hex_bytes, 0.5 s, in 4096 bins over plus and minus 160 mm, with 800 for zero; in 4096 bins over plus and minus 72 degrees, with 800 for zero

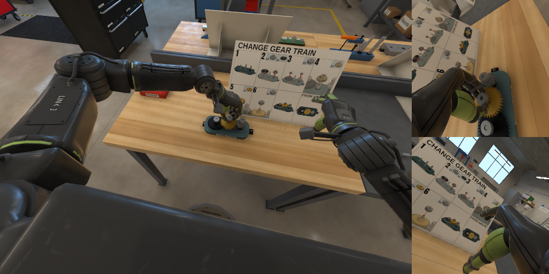R 354 390 318, 14 86 49, 24 -51 83, 96, tips 15 -12 123, 23 106 124, 6 106 125, -10 40 66, -21 39 60. L 97 492 400, 0 100 1, -97 0 -24, 19, tips 15 -30 124, 21 -65 125, 4 -63 124, -12 -60 122, -28 -62 110. Base. Head 12 58. Camera 568, 0 85 53, 100 0 0

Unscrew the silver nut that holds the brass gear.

8048018018008008000008008008008008008008008008008008008008008008008097FE8007FC80835BF4F800800800800800800800800800800800800800800800800800800800800
